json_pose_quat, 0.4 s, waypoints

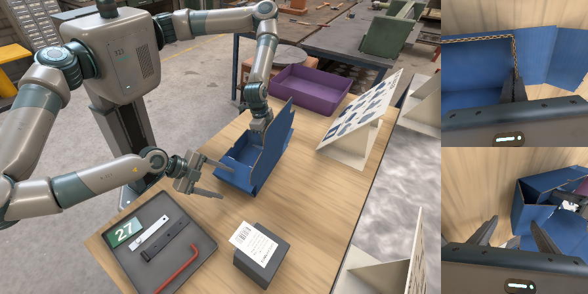R 624 -136 79, 57 55 -61, -3 76 65, 85. L 661 155 23, 34 2 -94, -7 100 0, 2. Base. Camera 866 -519 694, -40 59 -70, 83 55 -1
{"right": {"position": [0.624, -0.136, 0.079], "rotation": [0.285, 0.087, 0.894, 0.334], "gripper": 0.085}, "left": {"position": [0.661, 0.155, 0.023], "rotation": [0.172, -0.034, 0.984, 0.006], "gripper": 0.002}, "base": [0.000, 0.000, 0.000]}

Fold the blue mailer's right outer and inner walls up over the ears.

{"right": {"position": [0.622, -0.072, 0.073], "rotation": [0.284, 0.079, 0.902, 0.316], "gripper": 0.067}, "left": {"position": [0.660, 0.155, 0.018], "rotation": [0.165, -0.031, 0.986, 0.007], "gripper": 0.000}}
